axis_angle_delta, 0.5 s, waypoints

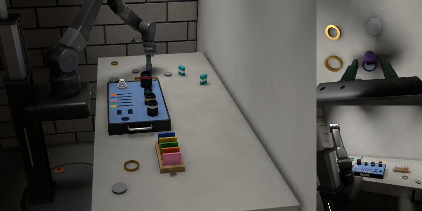R 508 325 50, 0 0 -100, 0 100 0, 54. Base. Camera 314 -1698 903, 11 87 -49, 99 -13 -1

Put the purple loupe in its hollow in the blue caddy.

position: 0.0 0.0 1.8; rotation: 0.64 -0.77 -0.04 0.1; gripper: 2.3
base: 0.0 -0.1 0.0
